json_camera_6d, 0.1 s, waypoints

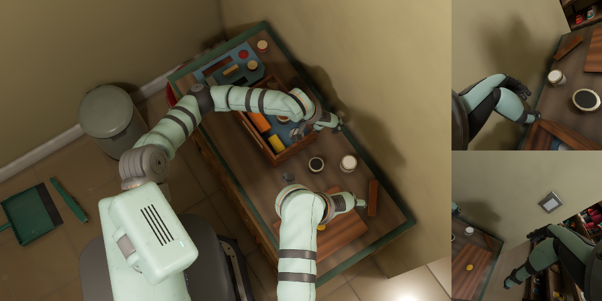R 243 127 1148, 9 32 95, 97 -25 0, 81, tips 13 -10 103, 18 89 104, 3 90 105. L 299 -60 1556, 8 31 95, -100 5 7, 35, tips 13 -15 104, 18 -63 105, 3 -63 106. Base. Camera 1615, -8 -32 -95
{"right": {"position": [0.243, 0.127, 1.148], "rotation": [-0.232, -0.916, 0.327, 0.969, -0.247, -0.005], "gripper": 0.081, "thumb": [0.013, -0.010, 0.103], "index": [0.018, 0.089, 0.104], "middle": [0.003, 0.090, 0.105]}, "left": {"position": [0.299, -0.060, 1.556], "rotation": [0.023, 0.949, -0.315, -0.997, 0.047, 0.068], "gripper": 0.035, "thumb": [0.013, -0.015, 0.104], "index": [0.018, -0.063, 0.105], "middle": [0.003, -0.063, 0.106]}, "base": [0.000, 0.000, 0.000]}

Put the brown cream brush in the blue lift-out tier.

{"right": {"position": [0.243, 0.127, 1.148], "rotation": [-0.234, -0.916, 0.325, 0.969, -0.248, -0.001], "gripper": 0.081, "thumb": [0.013, -0.010, 0.103], "index": [0.018, 0.089, 0.104], "middle": [0.003, 0.090, 0.105]}, "left": {"position": [0.336, -0.013, 1.538], "rotation": [-0.030, 0.947, -0.319, -0.996, -0.002, 0.087], "gripper": 0.035, "thumb": [0.013, -0.015, 0.105], "index": [0.018, -0.063, 0.105], "middle": [0.003, -0.063, 0.106]}, "base": [0.000, 0.000, 0.000]}
